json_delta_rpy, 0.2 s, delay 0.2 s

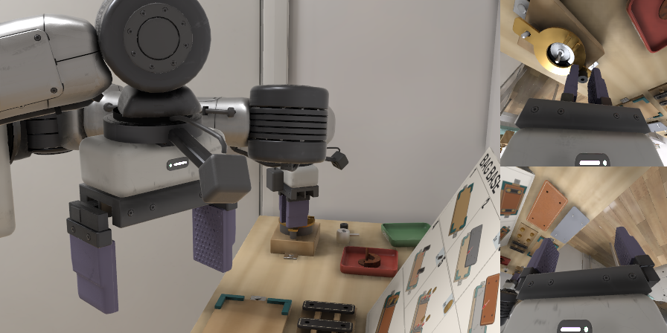R 581 38 268, 0 0 -100, 0 -100 0, 94. L 170 625 68, -1 0 -100, 92 -39 -1, 19. Base. Camera 979 -242 473, -71 66 -25, 68 73 0

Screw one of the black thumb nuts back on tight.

{"left": {"position": {"x": -6.5, "y": -4.5, "z": 0.4}}, "base": {"forward": 0.2, "left": 0.1, "turn_left": -0.1}}
